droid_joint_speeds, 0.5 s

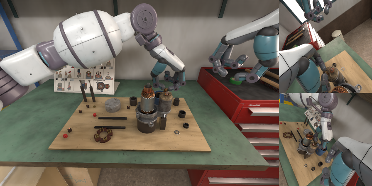R joints 4 110 58 127 106 -65 23, 570 -239 297, 0 0 -100, 84 54 0, 7, tips 24 39 134, 26 78 136, 9 54 93. L joints 126 26 -73 97 104 -77 -18, 679 -93 197, 0 8 -100, 1 100 8, 2, tips 24 -41 133, 27 -73 135, 9 -54 82. Torso joints 323. Base. Camera 256 2 436, 86 2 -52, 2 -100 0

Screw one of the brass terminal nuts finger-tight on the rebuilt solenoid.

[0.00, 0.01, 0.00, 0.00, 0.01, 0.00, 0.00, 0.94, 0.000, 0.000, 0.000, 0.000, 0.000, 0.000, 0.000, 0.000, 0.000, 0.21, 0.10, -0.22, 0.33, -0.63, 0.11, 1.42, 0.97, 0.000, -0.002, 0.000, -0.001, -0.005, 0.000, 0.000, 0.000, 0.017, -0.003, 0.000, 0.000, 0.000]
